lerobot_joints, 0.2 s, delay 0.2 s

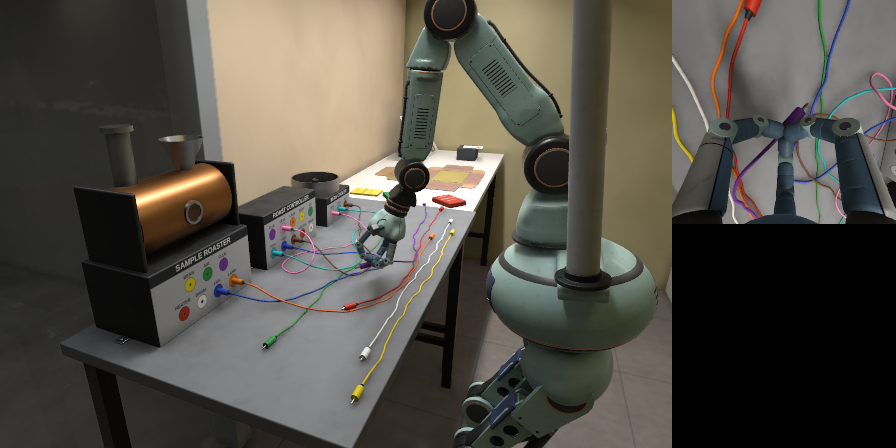R joints -5 25 143 -22 -17 64, 359 67 55, 33 15 -93, 78 -60 18, 1, tips 0 -8 133, 7 4 129, -7 6 133. Torso joints 287. Base. Camera 4 1033 534, 40 -85 -34, -91 -42 -1
{"j1.pos": -5.5, "j2.pos": 25.2, "j3.pos": 142.9, "j4.pos": -22.3, "j5.pos": -16.9, "j6.pos": 63.5, "grip.pos": 1, "thumb_x.pos": 0.0, "thumb_y.pos": -8.3, "thumb_z.pos": 132.6, "index_x.pos": 7.2, "index_y.pos": 4.2, "index_z.pos": 128.7, "middle_x.pos": -7.0, "middle_y.pos": 6.5, "middle_z.pos": 132.8, "t1.pos": 287.3, "forward.pos": 0.0, "left.pos": 0.0, "turn_left.pos": 0.0}

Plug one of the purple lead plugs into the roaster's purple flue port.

{"j1.pos": -5.6, "j2.pos": 22.3, "j3.pos": 144.2, "j4.pos": -21.4, "j5.pos": -17.0, "j6.pos": 62.9, "grip.pos": 0, "thumb_x.pos": 0.0, "thumb_y.pos": -3.5, "thumb_z.pos": 129.3, "index_x.pos": 6.2, "index_y.pos": 4.0, "index_z.pos": 128.8, "middle_x.pos": -1.1, "middle_y.pos": 1.1, "middle_z.pos": 127.5, "t1.pos": 287.4, "forward.pos": 0.0, "left.pos": 0.0, "turn_left.pos": 0.0}
